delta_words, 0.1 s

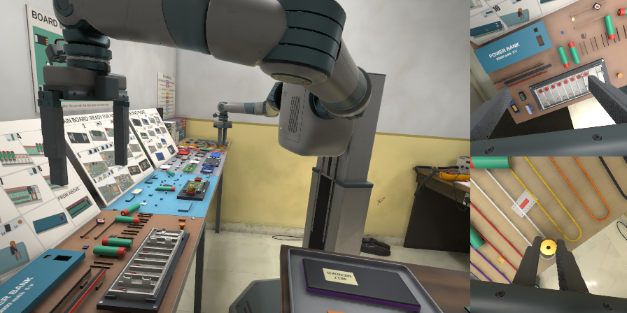R -72 314 1792, 0 100 0, 76 0 65, 24. L -244 136 451, 1 100 0, 28 0 96, 128. Base. Camera 352, 2 21 98, 100 -7 0

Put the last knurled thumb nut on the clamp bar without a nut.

R up 18 tipaway 0 close 24 L right 0 B500500500
